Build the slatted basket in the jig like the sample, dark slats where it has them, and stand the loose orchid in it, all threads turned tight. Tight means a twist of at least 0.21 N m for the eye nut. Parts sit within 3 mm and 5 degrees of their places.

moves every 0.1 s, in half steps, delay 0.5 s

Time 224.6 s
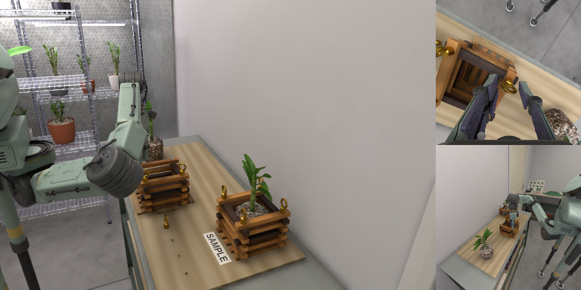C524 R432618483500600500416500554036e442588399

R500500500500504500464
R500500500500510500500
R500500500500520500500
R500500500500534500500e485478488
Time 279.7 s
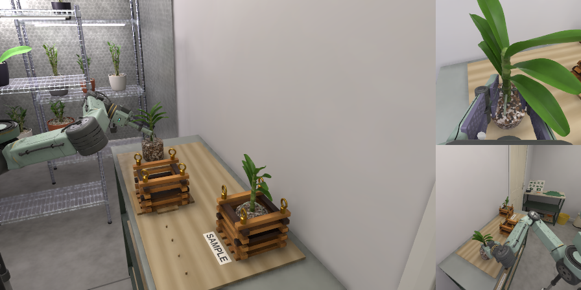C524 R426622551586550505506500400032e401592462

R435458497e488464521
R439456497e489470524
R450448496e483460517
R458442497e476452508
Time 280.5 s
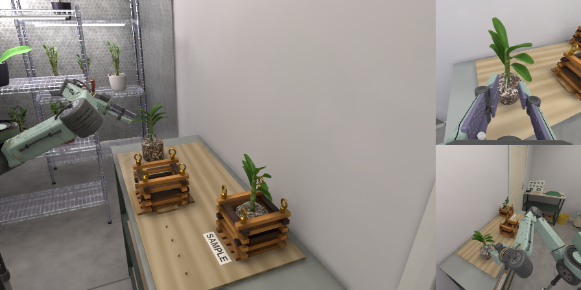C524 R405608550587550505506500400032e397580467

R500500500
hold
R501500498
R500498489500498500500
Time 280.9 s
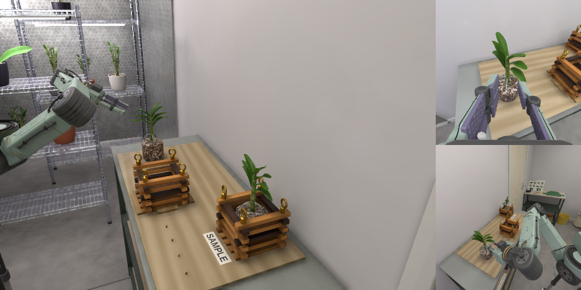C524 R400599550586550505506500400032e392572468

R500496477499492502500
R507496453499468504500
R515494431498442506500
R527496416497426507500e473662291
R535496417497422507500e428666294
R546498423498418506500e417678339
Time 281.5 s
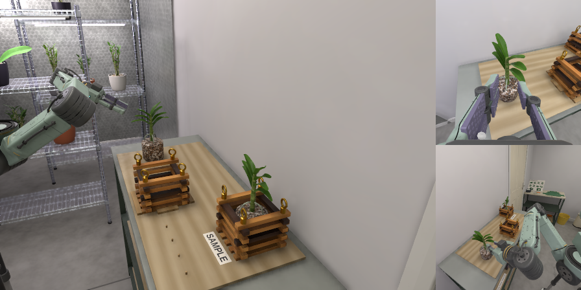C524 R400599549586550505506500400032e392572467

R560500437499418504500e445678413
R573508455497418503500e485652484
R584520482495412502500
R585530508493410502500
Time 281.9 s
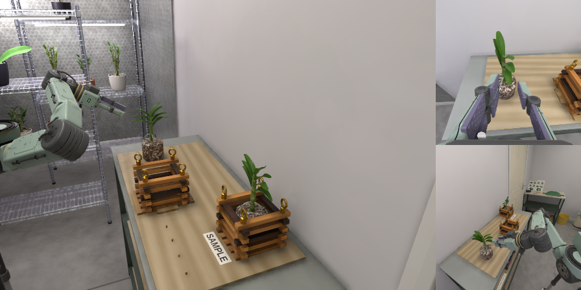C524 R403598537578554533539500408032e392593439

R570542535494422500500
R548544548494438498500
R524536545494464498500e533504549
R509524533497486497500e514500520
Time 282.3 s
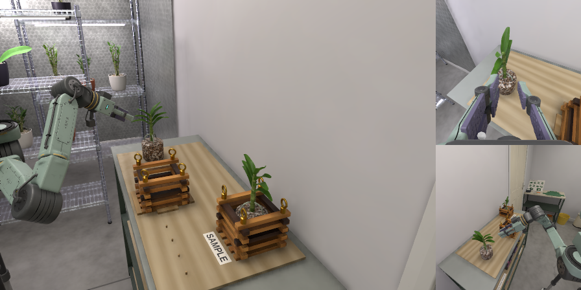C524 R414598524546557568583501444032e381627418

R501512515
hold
R500500500
hold
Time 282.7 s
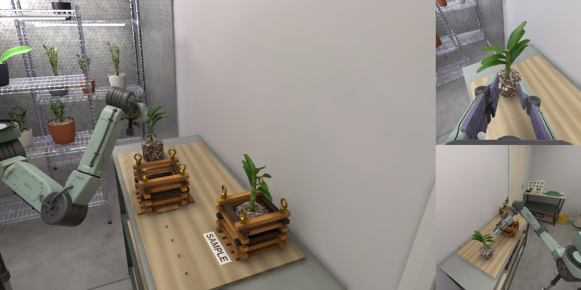C524 R429606528502560580600501497032e391637433

R500504506
R497526535500502500500
R496546563499504502500
R496546563499504502500
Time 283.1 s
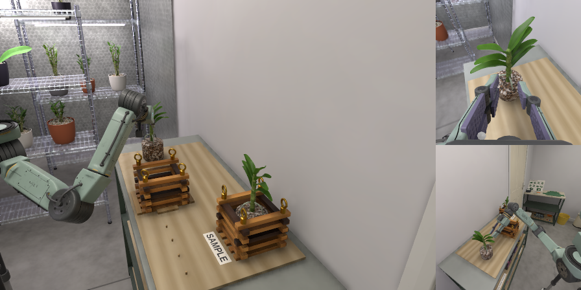C524 R430609533498561579600500503032e393637435

R499532542
R499524532
R499524532
R500520528
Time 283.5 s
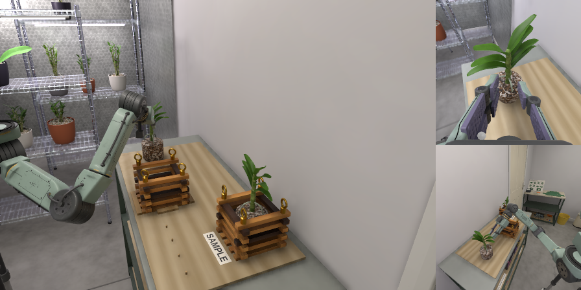C524 R429612537498561579600500502032e393638436

R499516519
R499508508e499498497
Re498498495
hold
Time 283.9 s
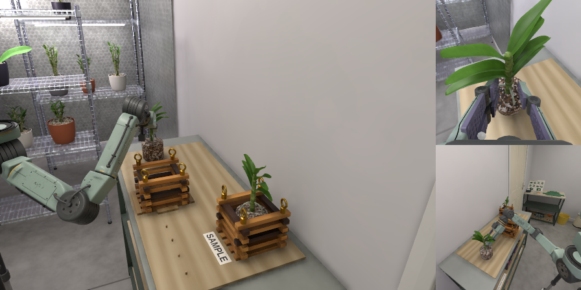C524 R429619546499561579600500501032e395643441

hold
R502500501500502500480
hold
hold
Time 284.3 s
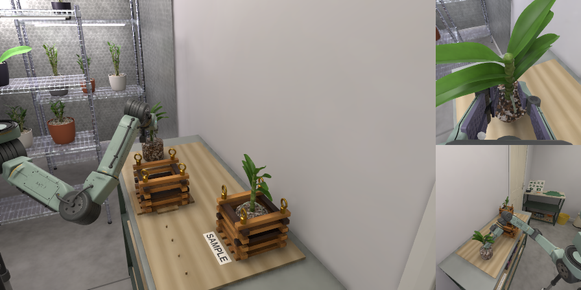C524 R429622550499561579600500501032e395644443

hold
hold
hold
R500496500
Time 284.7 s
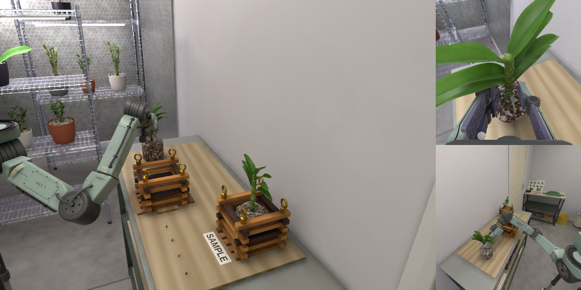C524 R429622550500561579600500500029e395644442

R501482498
R501464492500502500500
R507446477500514500500
R510434461501530498500
R514434450501540498500e485450454
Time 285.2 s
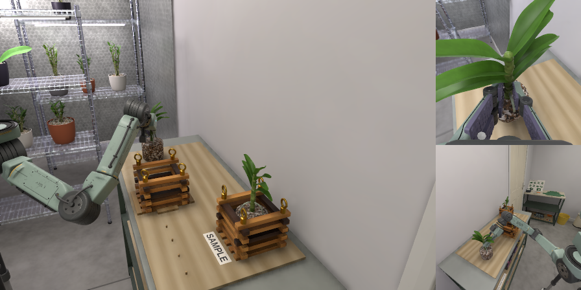C524 R429622550500561579600500500014e395644442

R515440448500544500500
R518444447500546500500
R516446446500546500500
R515450444502546501500
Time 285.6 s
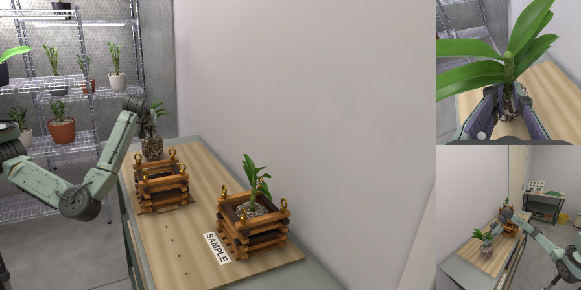C524 R430616548502561579600501496014e396640442

R515452442502546501500e475446463
R517452438500546500500e475446465
R517454438500546500500e473442469
R519456439501544498500
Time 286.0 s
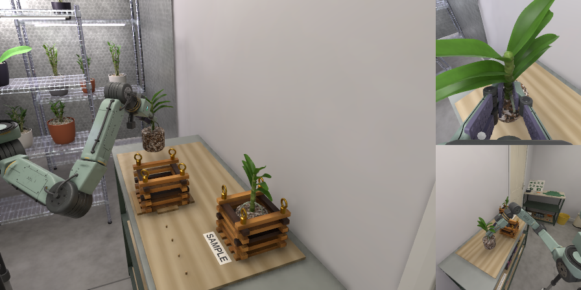C524 R433603537526561574594500467014e393630433

R518458436501546498500
R518458436500546500500
R516462434500546500500
R518464434500546500500e473444486
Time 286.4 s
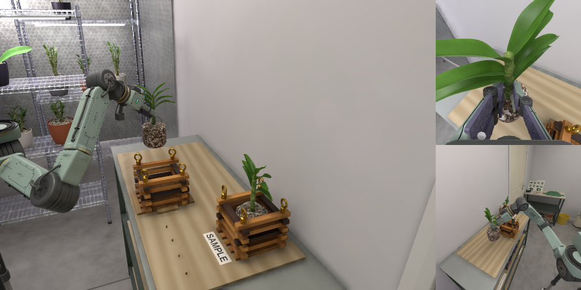C524 R436593525549561562578500438014e388619426

R517468432500546500500e471444487
R517472432500546500500e472448489
R517476425500546500500
R517482425500546500500
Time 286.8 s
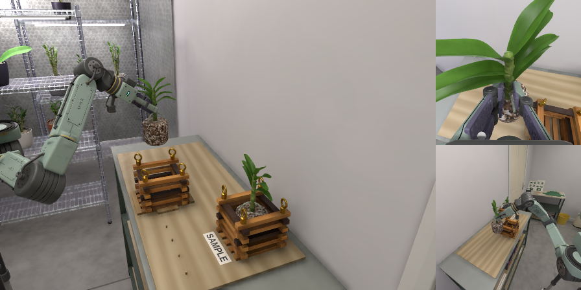C524 R440585512566561543554500416014e383608421

R517494427498546499500
R518512430498546499500
R516530435500544500500e480482490
R511548453500534500500e468478484
